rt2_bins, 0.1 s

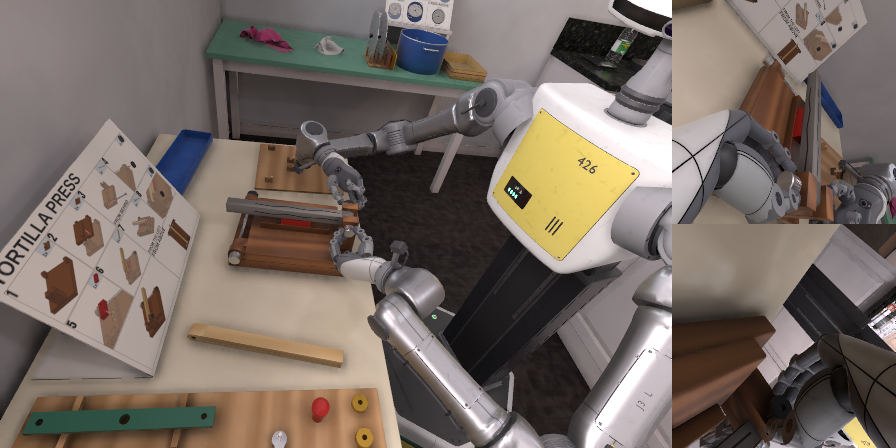R 415 -251 103, 25 97 0, -88 23 -42, 26, tips 15 30 134, 25 71 135, 7 72 136, -11 44 71. L 449 -147 107, -30 -95 -8, -84 22 49, 16, tips 16 -35 134, 25 -68 135, 6 -68 135, -12 -47 60. Base. Camera 751 352 663, -34 -65 -68, -93 33 15

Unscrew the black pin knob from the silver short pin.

0 128 128 129 121 109 128 233 128 136 126 127 124 127 127 125 127 128 128 126 128 128 128 135 145 127 251 128 130 130 128 128 129 128 127 129 128 128 128 128 128 128
